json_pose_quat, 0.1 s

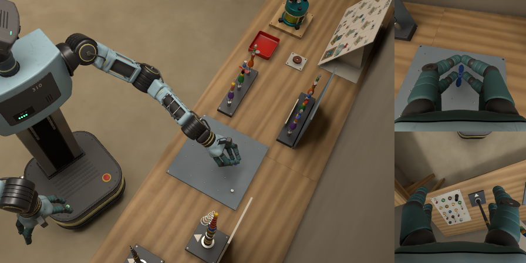R 500 -173 1131, 0 0 -100, 0 100 0, 112, tips 19 -66 131, 19 66 131, -19 66 131, -19 -66 131. L 650 461 876, 68 36 -64, 48 -88 1, 0, tips 19 8 130, 19 -5 130, -19 -12 131, -19 11 131. Base. Camera 966 -86 2239, -32 34 -88, 66 75 5
{"right": {"position": [0.500, -0.173, 1.131], "rotation": [0.002, 0.000, -1.000, 0.000], "gripper": 0.112, "thumb": [0.019, -0.066, 0.131], "index": [0.019, 0.066, 0.131], "middle": [-0.019, 0.066, 0.131], "ring": [-0.019, -0.066, 0.131]}, "left": {"position": [0.650, 0.461, 0.876], "rotation": [0.102, -0.878, -0.223, -0.411], "gripper": 0.000, "thumb": [0.019, 0.008, 0.130], "index": [0.019, -0.005, 0.130], "middle": [-0.019, -0.012, 0.131], "ring": [-0.019, 0.011, 0.131]}, "base": [0.000, 0.000, 0.000]}

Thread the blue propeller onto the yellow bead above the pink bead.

{"right": {"position": [0.499, -0.172, 1.132], "rotation": [0.001, 0.000, -1.000, 0.000]}, "left": {"position": [0.604, 0.495, 0.918], "rotation": [0.085, -0.886, -0.189, -0.415], "thumb": [0.019, 0.006, 0.129], "index": [0.019, -0.002, 0.129], "middle": [-0.019, -0.005, 0.129], "ring": [-0.019, 0.005, 0.129]}}
